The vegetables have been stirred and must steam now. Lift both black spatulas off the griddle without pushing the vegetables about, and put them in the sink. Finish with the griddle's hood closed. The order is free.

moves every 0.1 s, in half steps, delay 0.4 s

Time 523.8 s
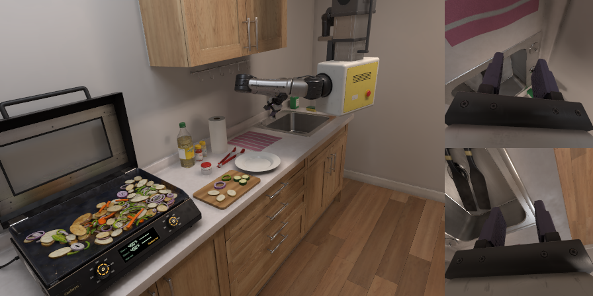C524 R670656755500600500554500416044e754607769 L568646724467579552458439567044e525579659

B482576524
B483577524
B484576523
B485576523
B487575523
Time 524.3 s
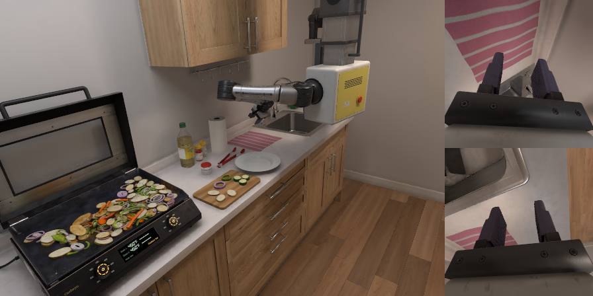C524 R636656726500600500561500421044e719607747 L538646687463579549452439563044e500579618

B488574523
B490572523
B492570522
B493567521
B494564519
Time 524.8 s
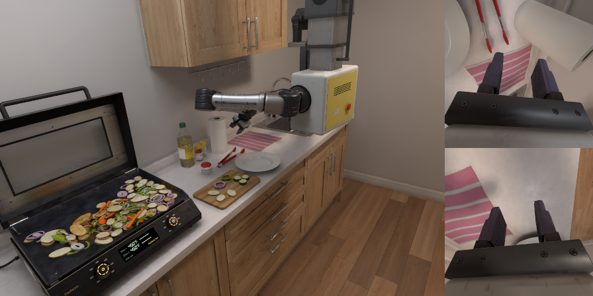C524 R597656692500600500568500426044e675607718 L503646644459579545447439559044e469579568

B495560518
B496556517
L502500501 B498552516
B499547515
B499542513
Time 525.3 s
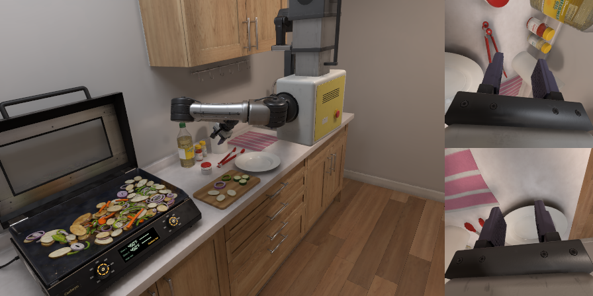C524 R567656664500600500573500432044e643607696 L476646609456579542443439555044e449579531

B499537512
B499531510
B500525508
B501519506
B500514504
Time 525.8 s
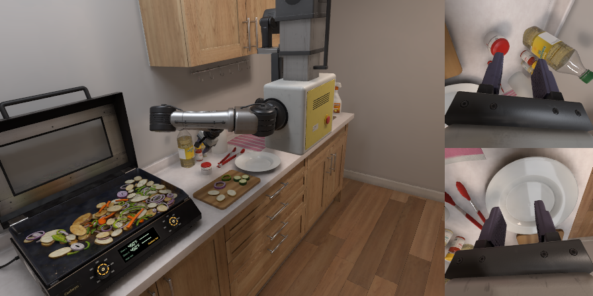C524 R547656645500600500576500435044e620607681 L459646585454579540440439552044e435579506

B500508502
hold
hold
hold
hold
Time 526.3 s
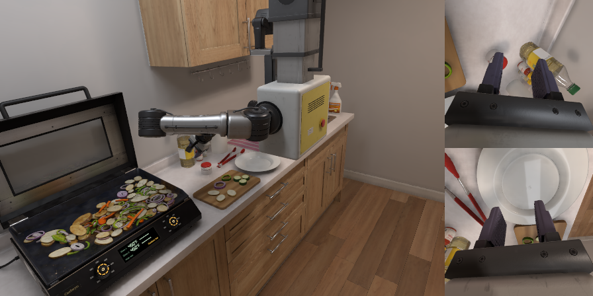C524 R538656637500600500578500437044e611607674 L452646576453579539439439550044e429579496

hold
hold
hold
L488486493500500500506
L472470485502500501500
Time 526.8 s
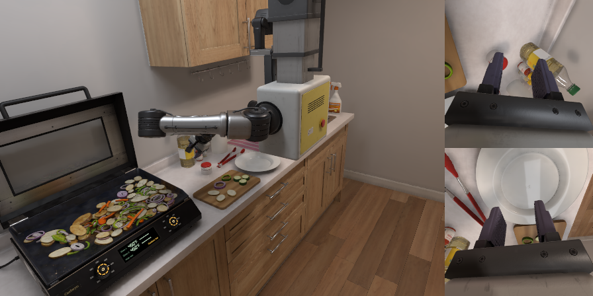C524 R538656638500600500578500437044e611607675 L452646576453579539439439550044e429579496

L450448474502500504500
L435432467502500504500
L429422463502500504500
L425420461502500504500e520464409
L425420461502500504500e524468414
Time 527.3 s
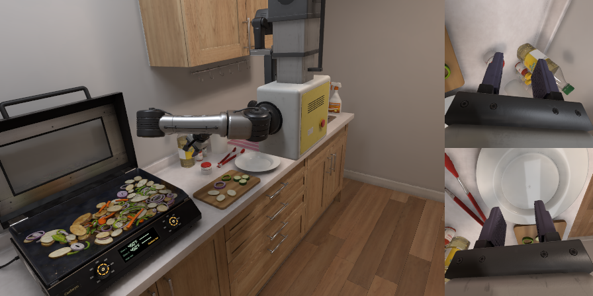C524 R538656638500600500578500437044e611607674 L446640574452578540440438550044e430576489

L424420463504500505500e526476422
L424422463e525488429
L425420461504500505500e526486434
L425420461e525490445
L425420461502500504500e522494453
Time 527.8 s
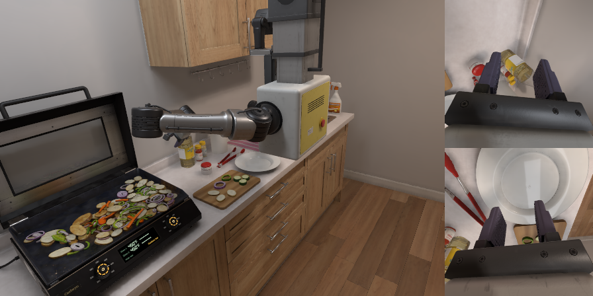C524 R538656638500600500578500437044e611607674 L427620564449576542442435548050e435568466

L424420463502500504500e519496462
L426420464504500505500e517494468
L427420462504500505500
L425420461504500505500
L425422461502500504500
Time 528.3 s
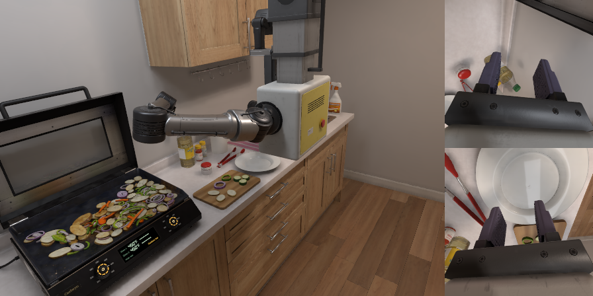C524 R538656638500600500578500437044e611607674 L408599554447573544444432547050e441566453

L425420461502500504500
L425420461502500504500
L424420463504500505500
L426420464503500507500e502472513
L425420461503500507500
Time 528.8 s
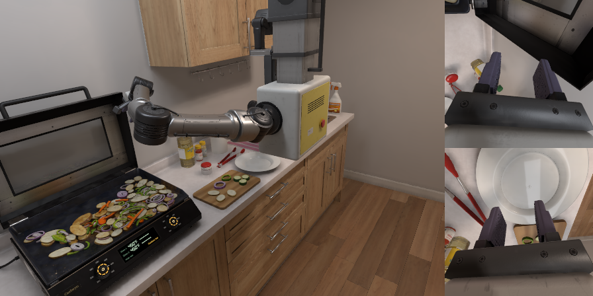C524 R538656638500600500578500437044e611607674 L389579545445570546446428545050e443564449

L425420461
L424422463502500504500
L424426467504500505500
L422436474504500505500
L426460490
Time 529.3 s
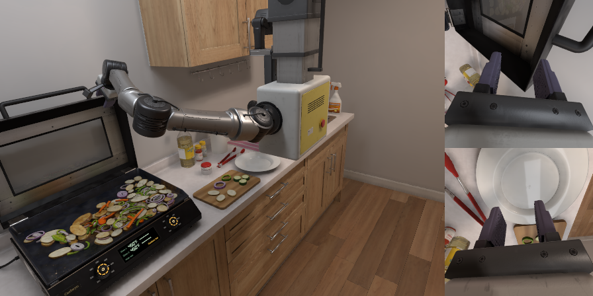C524 R538656638500600500578500437044e611607674 L369558535443566548450425543050e443558453

L434482504501500503500
L443506517
L450518524
L456528529
L462530531
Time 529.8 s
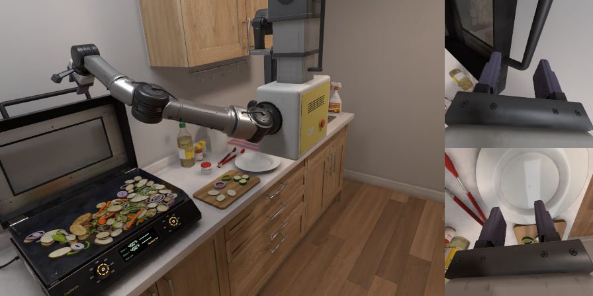C524 R538656638500600500578500437044e611607674 L350545530442564551452423542050e439552468

L466528528
L474522524
L484514514
hold
hold
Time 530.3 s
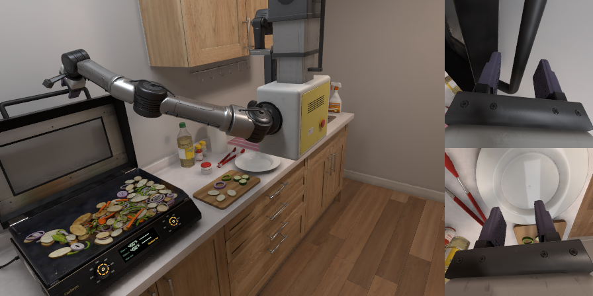C524 R538656638500600500578500437044e611607674 L340550537442563551452423542050e436553481

hold
L500500500500500500460
L500500500500500500460
L500500500500500500460
L500500500500500500460
L500500500500500500462
hold
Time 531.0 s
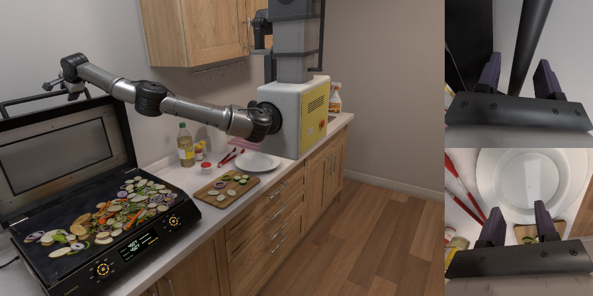C524 R538656638500600500578500437044e611607674 L337552539441563550452423542050e435554488

hold
hold
L500494500
L511492490
L528492477
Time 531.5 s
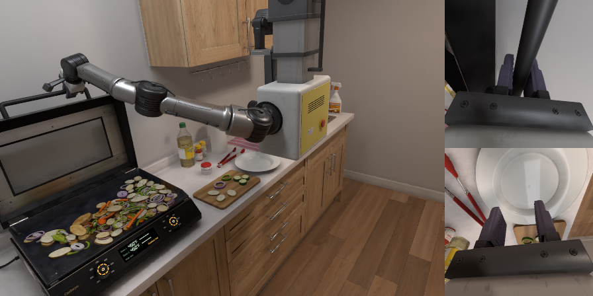C524 R539656638500600500578500437044e611607675 L338553539441564550452423541018e435554488

L553492455500500500500
L575494438498500496500e528504374
L586500428496500495500e535510374
L587506427496500495500e538522385
L587514427497500493500e539534395
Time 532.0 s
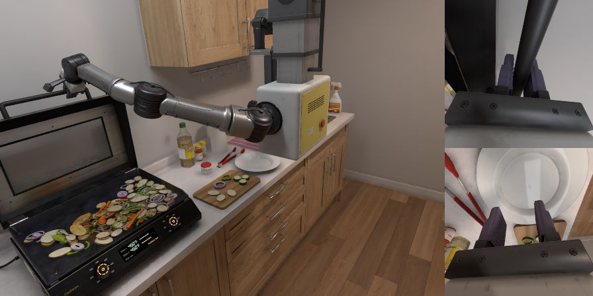C524 R538656638500600500578500437044e611607674 L340553537441563550452422541018e435554482

L587520427497500493500e541542403
L586528428497500493500
L583534429497500493500
L582542431497500493500
L581548433495500492500
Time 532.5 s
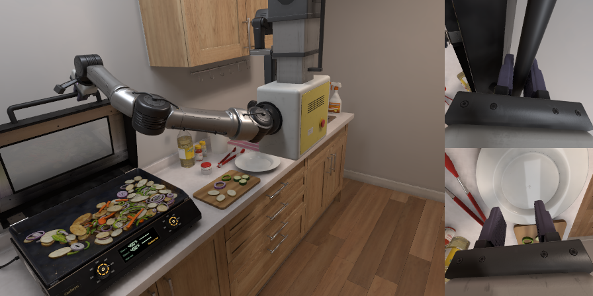C524 R538656638500600500578500437044e611607674 L359554520442565549451424542018e443559451

L578554433
L575558436497500493500
L573562439497500493500
L569566441495500492500
L568572443e555580463
